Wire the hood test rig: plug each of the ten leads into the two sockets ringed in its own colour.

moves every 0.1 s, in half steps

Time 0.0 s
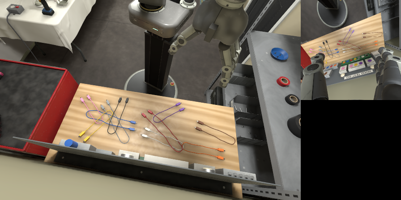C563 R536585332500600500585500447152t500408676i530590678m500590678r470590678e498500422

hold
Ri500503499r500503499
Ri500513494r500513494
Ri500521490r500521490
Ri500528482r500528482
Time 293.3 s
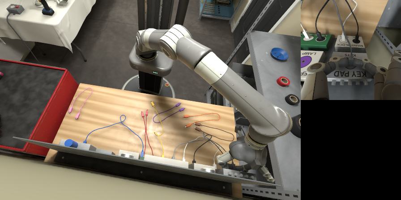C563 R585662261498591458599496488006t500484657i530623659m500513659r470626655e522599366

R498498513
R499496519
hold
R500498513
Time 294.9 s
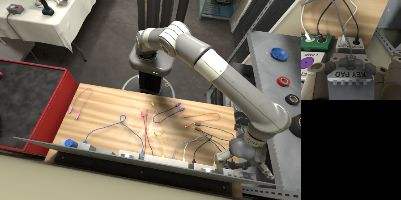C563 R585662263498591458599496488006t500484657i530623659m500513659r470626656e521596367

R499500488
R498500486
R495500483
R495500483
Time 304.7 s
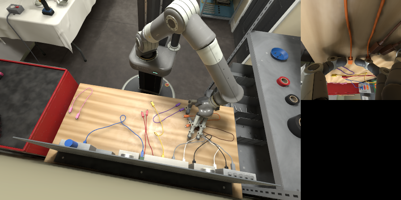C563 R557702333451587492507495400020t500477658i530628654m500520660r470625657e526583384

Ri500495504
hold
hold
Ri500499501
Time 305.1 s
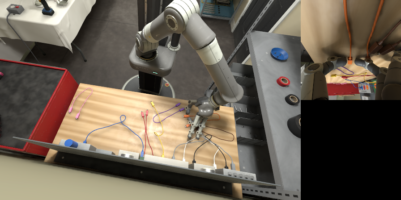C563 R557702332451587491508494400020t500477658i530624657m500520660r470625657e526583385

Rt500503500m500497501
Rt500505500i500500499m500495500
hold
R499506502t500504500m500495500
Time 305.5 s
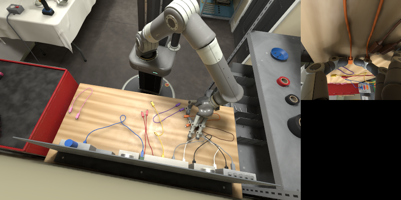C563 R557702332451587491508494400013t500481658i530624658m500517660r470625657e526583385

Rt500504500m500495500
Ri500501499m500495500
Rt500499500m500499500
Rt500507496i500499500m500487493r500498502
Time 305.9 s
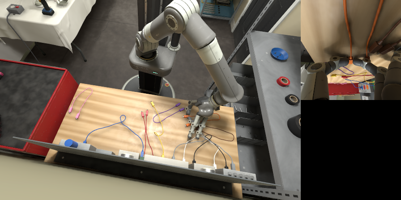C563 R557701332451587491507494400009t500482658i530623658m500515660r470625657e526583385

Rt500515490i500496503m500475484r500495505
Rt500522485i500492507m500467475r500491508
Rt500522485i500489509m500468476r500491507
Ri500488509r500492506
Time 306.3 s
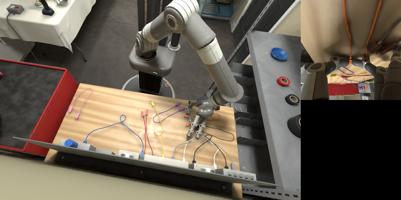C563 R557701332451587491507493400006t500484658i530621660m500513659r470616664e526583385

Rt500522485i500490508r500492506
Rt500522485i500492507m500467476r500492505
Rr500492505
Ri500490508r500494504
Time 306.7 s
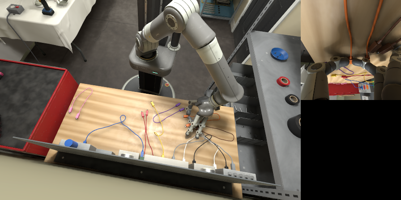C563 R557701332452587491508494400006t500484658i530620661m500513660r470606671e526583385

Rt500522485i500489508m500466475r500493504
R497510503
R498506507505502503500r500497501
R497500511505506503500t500523484i500492506m500466474r500497501
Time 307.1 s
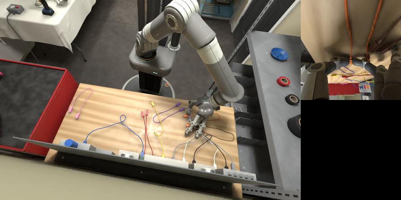C563 R557701333451587491506494400005t500484658i530618663m500513660r470601674e526582385

R497496520505512503500r500497501
R498496528505516503500i500492506m500465473r500495502
R499500534504520501500
R501506533504522501500i500492506r500496502
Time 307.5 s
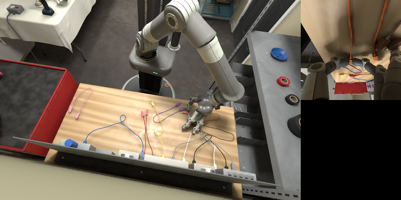C563 R556700339450587499493494400005t500484659i530617664m500513660r470596675e526582386

R501510525504516501500
R503514516504508501500t500524483i500492506
R499512511504504501500i500489508
hold
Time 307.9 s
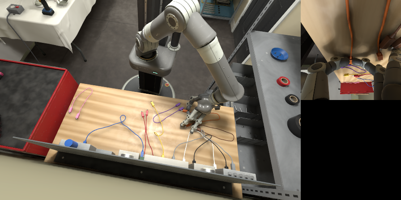C563 R557701340450587501487493401005t500484659i530618663m500513660r470594677e526582386

hold
R498512509506500500500
R500500500500500500500
hold
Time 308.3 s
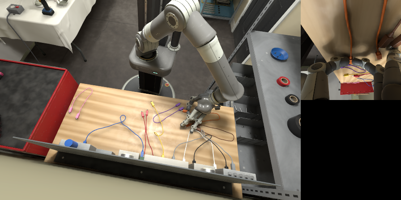C563 R557700340450587499487491401005t500484659i530613666m500513661r470594677e526582386

hold
hold
R500500500500500500500
hold
hold
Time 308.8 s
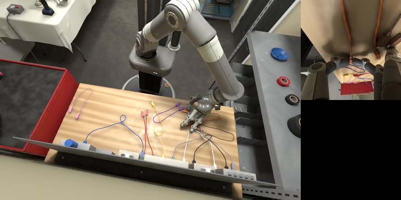C563 R557700339450587498486490401005t500484659i530611668m500513661r470594677e526582387

hold
R500500500500500500500
hold
hold
hold
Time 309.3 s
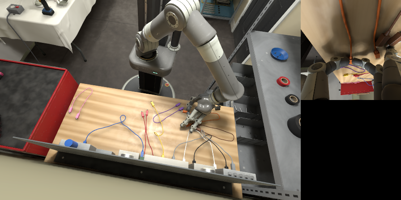C563 R557700339450587498486489402005t500484659i530609669m500513661r470594677e526581387

Ri500501499
Rt500519486i500504497m500471478r500506497
Rt500506494i500505496m500488491r500517491
Rt500495499i500510492m500504498r500521488
Rt500492500m500508499r500524484
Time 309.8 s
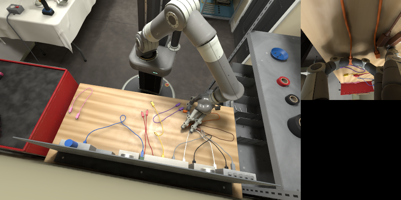C563 R557700339450587498486490402006t500483658i530612668m500513658r470611668e526581387

Rt500492500i500511492m500510501r500514489
Rt500495500r500510491
Rt500498500i500507494m500503501r500504496
Ri500505496
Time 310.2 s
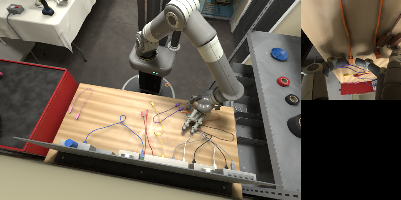C563 R557700339450587498486490401021t500477658i530618663m500521660r470620661e526582387

Ri500505496m500499500r500505496
Rr500505496
Ri500505495r500505496
Ri500503497r500502498
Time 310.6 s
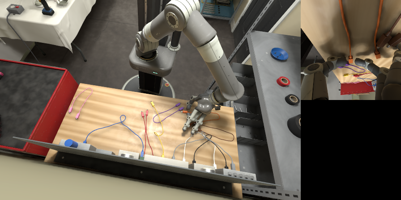C563 R557700339450587498486490401021t500477658i530623658m500521660r470624658e526582387

hold
R498504509
R499508519502500501500
R499512519506498500500
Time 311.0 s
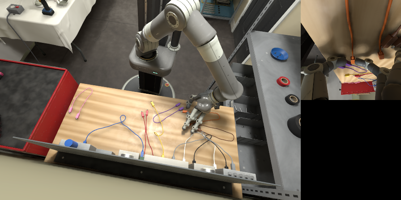C563 R557701342450587499487491401020t500477658i530625657m500521660r470625657e526582387

R499516513508498500500
R498516507506500500500
R499516504504500501500t500499501
R499516502t500498502
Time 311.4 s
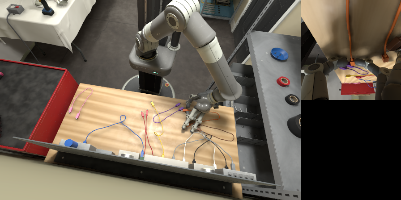C563 R556703343450587501487494401018t500480655i530628654m500521660r470625657e526582386

Rt500497503i500496503
Rt500496504i500496504
Ri500495505
Rt500495505i500496504
Ri500494505
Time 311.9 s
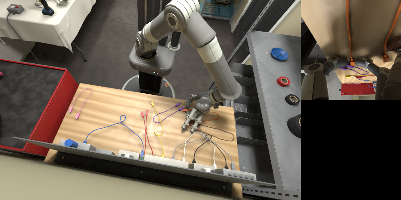C563 R556703343451587501487494401018t500480655i530627654m500521660r470625657e526582386

Rt500494506i500495504
Ri500494506
Rt500493507m500500501
hold
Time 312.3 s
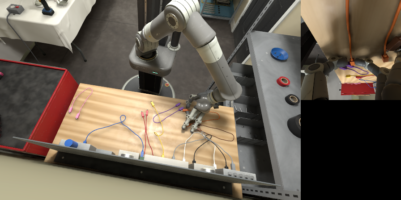C563 R556703343451587502487494401018t500479656i530627655m500520660r470625657e526582386

Rt500492507i500493506
R498516501i500495505
R499514502503496503500t500492507i500494505
R499510504503492503500t500491506i500493506m500500499
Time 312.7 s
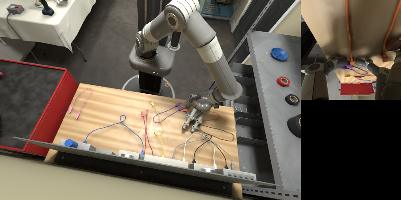C563 R557702343450587501489494401018t500479657i530626656m500521661r470625657e526582386

R498510507504486505500t500491506
R497510511502478506500t500491506i500493506
R497514511502478506500
R496518507504484505500
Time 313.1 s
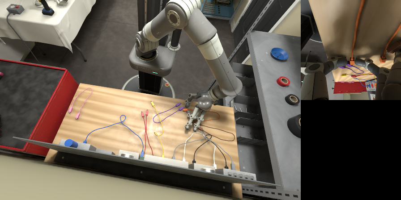C563 R557702344449586494501493400019t500478658i530624658m500520660r470625657e527581388

R495520506
R495520506t500491505i500495504
hold
hold
